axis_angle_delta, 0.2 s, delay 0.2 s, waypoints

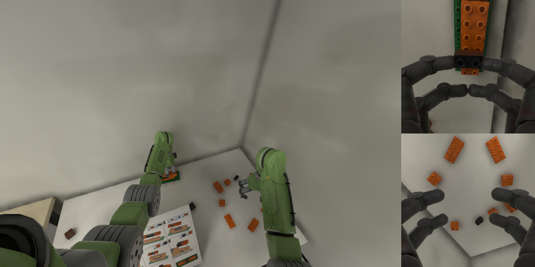R 461 -179 940, 0 0 -100, 0 100 0, 55, tips 18 -35 135, 18 35 135, -18 35 135, -18 -35 135. L 610 254 825, -1 1 -100, 91 41 0, 26, tips 18 21 131, 18 -21 131, -18 -7 125, -18 8 126. Base. Camera 116 10 1614, 72 9 -69, 13 -99 0

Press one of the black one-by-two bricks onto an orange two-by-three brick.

right position: 0.0 0.0 0.0; gripper: 5.5; thumb: 0.0 0.0 0.0; index: 0.0 0.0 0.0; middle: 0.0 0.0 0.0; ring: 0.0 0.0 0.0
left position: 0.7 -1.1 -0.7; rotation: 0.10 -0.54 -0.83 0.8; gripper: 1.1; thumb: 0.0 -1.0 -0.5; index: 0.0 1.6 -0.7; middle: 0.0 0.0 0.0; ring: 0.0 0.0 0.0
base: 0.0 0.0 0.0
